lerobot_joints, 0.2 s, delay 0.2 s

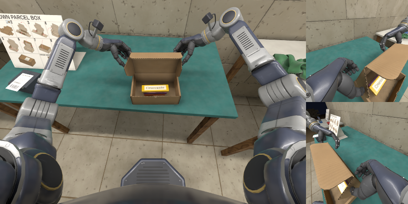R joints 34 78 -66 55 104 -80 -2, 590 -124 968, -43 43 -79, 82 55 -15, 38, tips 14 20 125, 21 73 125, 4 73 126, -13 73 121, -27 76 109. L joints 37 64 -51 71 83 -78 12, 586 122 967, -27 -54 -80, -92 37 6, 50, tips 14 -14 125, 21 -79 125, 4 -79 125, -13 -80 122, -27 -82 110. Torso joints 520. Base. Head 0 58. Camera 104 0 1367, 53 0 -85, 0 -100 0
{"right_j1.pos": 33.6, "right_j2.pos": 78.1, "right_j3.pos": -65.8, "right_j4.pos": 55.3, "right_j5.pos": 103.9, "right_j6.pos": -79.7, "right_j7.pos": -1.6, "right_grip.pos": 40, "right_thumb_x.pos": 14.3, "right_thumb_y.pos": 20.0, "right_thumb_z.pos": 124.6, "right_index_x.pos": 20.6, "right_index_y.pos": 72.8, "right_index_z.pos": 125.2, "right_middle_x.pos": 3.7, "right_middle_y.pos": 73.1, "right_middle_z.pos": 125.8, "right_ring_x.pos": -12.7, "right_ring_y.pos": 72.6, "right_ring_z.pos": 121.4, "right_little_x.pos": -27.4, "right_little_y.pos": 75.5, "right_little_z.pos": 109.4, "left_j1.pos": 36.5, "left_j2.pos": 64.4, "left_j3.pos": -50.9, "left_j4.pos": 71.4, "left_j5.pos": 82.5, "left_j6.pos": -78.3, "left_j7.pos": 12.3, "left_grip.pos": 52, "left_thumb_x.pos": 13.8, "left_thumb_y.pos": -14.1, "left_thumb_z.pos": 124.8, "left_index_x.pos": 21.2, "left_index_y.pos": -78.9, "left_index_z.pos": 125.4, "left_middle_x.pos": 4.0, "left_middle_y.pos": -79.3, "left_middle_z.pos": 125.3, "left_ring_x.pos": -12.7, "left_ring_y.pos": -79.8, "left_ring_z.pos": 121.8, "left_little_x.pos": -27.2, "left_little_y.pos": -82.0, "left_little_z.pos": 109.7, "t1.pos": 520.5, "forward.pos": 0.0, "left.pos": 0.0, "turn_left.pos": 0.0, "pan.pos": 0.0, "tilt.pos": 57.9}

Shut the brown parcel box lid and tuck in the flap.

{"right_j1.pos": 33.0, "right_j2.pos": 77.8, "right_j3.pos": -65.9, "right_j4.pos": 56.0, "right_j5.pos": 103.4, "right_j6.pos": -79.0, "right_j7.pos": -0.7, "right_grip.pos": 38, "right_thumb_x.pos": 15.8, "right_thumb_y.pos": 20.8, "right_thumb_z.pos": 124.1, "right_index_x.pos": 20.6, "right_index_y.pos": 72.9, "right_index_z.pos": 125.2, "right_middle_x.pos": 3.7, "right_middle_y.pos": 73.0, "right_middle_z.pos": 125.8, "right_ring_x.pos": -12.7, "right_ring_y.pos": 72.7, "right_ring_z.pos": 121.4, "right_little_x.pos": -27.5, "right_little_y.pos": 75.1, "right_little_z.pos": 108.6, "left_j1.pos": 35.0, "left_j2.pos": 63.3, "left_j3.pos": -51.7, "left_j4.pos": 74.4, "left_j5.pos": 80.5, "left_j6.pos": -77.0, "left_j7.pos": 16.0, "left_grip.pos": 52, "left_thumb_x.pos": 15.3, "left_thumb_y.pos": -13.8, "left_thumb_z.pos": 125.0, "left_index_x.pos": 21.2, "left_index_y.pos": -78.6, "left_index_z.pos": 125.4, "left_middle_x.pos": 4.1, "left_middle_y.pos": -79.7, "left_middle_z.pos": 125.3, "left_ring_x.pos": -12.7, "left_ring_y.pos": -80.0, "left_ring_z.pos": 121.8, "left_little_x.pos": -27.3, "left_little_y.pos": -82.1, "left_little_z.pos": 109.7, "t1.pos": 520.4, "forward.pos": 0.0, "left.pos": 0.0, "turn_left.pos": 0.0, "pan.pos": -0.1, "tilt.pos": 57.9}
